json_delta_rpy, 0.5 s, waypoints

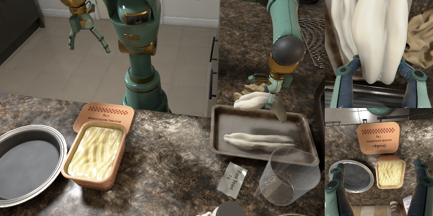R 341 -27 263, 0 0 -100, 0 100 0, 83, tips 0 -50 96, 0 49 97. L 320 455 116, 0 0 -100, -100 1 0, 20, tips 0 17 97, 0 -14 97. Camera 824 256 612, -66 -13 -74, -17 98 -2

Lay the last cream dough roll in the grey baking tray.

{"right": {"position": {"x": 0.2, "y": -0.2, "z": 0.0}, "rotation": {"roll": 0.1, "pitch": -0.1, "yaw": 0.0}, "grip": 0.99, "thumb": {"thumb_x": 0.0, "thumb_y": 3.5, "thumb_z": 0.0}, "index": {"index_x": 0.0, "index_y": -4.0, "index_z": 0.0}}, "left": {"position": {"x": -0.8, "y": 3.3, "z": -10.1}, "rotation": {"roll": 0.1, "pitch": 0.0, "yaw": 0.0}, "grip": 0.06, "thumb": {"thumb_x": 0.0, "thumb_y": -3.4, "thumb_z": -1.0}, "index": {"index_x": 0.0, "index_y": 4.0, "index_z": -1.0}}}
